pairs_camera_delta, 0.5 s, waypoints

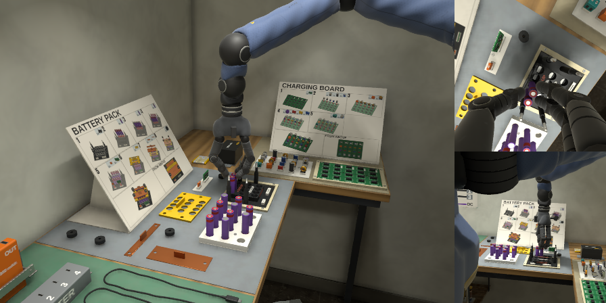R 15 59 1089, 1 94 35, 100 -4 9, 18, tips 0 -21 176, 15 20 178, -15 20 178. Base. Camera 1320, 1 -94 -35

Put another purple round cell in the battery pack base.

position x=+5 y=-14 z=-69 rotation rx=+0.3 ry=-2.4 rz=-0.3 grip=+1 thumb thumb_x=+0 thumb_y=+0 thumb_z=+0 index index_x=+0 index_y=+0 index_z=+0 middle middle_x=+0 middle_y=+0 middle_z=+0
